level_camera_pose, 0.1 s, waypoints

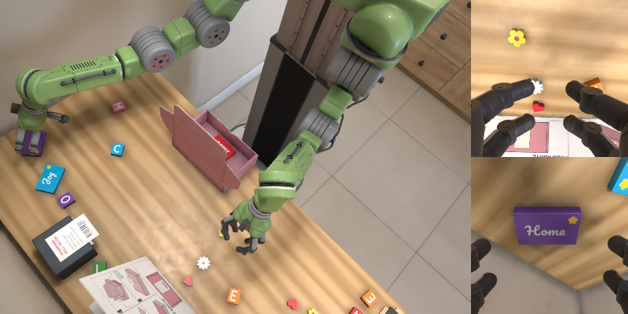R -476 1057 574, -38 93 -1, 4 0 -100, 107, tips 19 -61 146, 18 62 147, -18 61 147, -18 -61 146. L 134 1001 263, -21 95 -22, 72 0 -69, 28, tips 18 22 147, 18 -22 146, -18 -22 146, -18 22 146. Base. Camera 1140, 11 89 45, 99 -13 0
R381764394462593499504500400107t500500500i500500500m500500500r500500500 L534750316479595478572500431028t500500500i500500500m500500500r500500500 B500500500

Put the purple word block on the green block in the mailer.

R377773394463593498505500400099t500504501i500495501m500495501r500505501 L533750316479595478572500431028
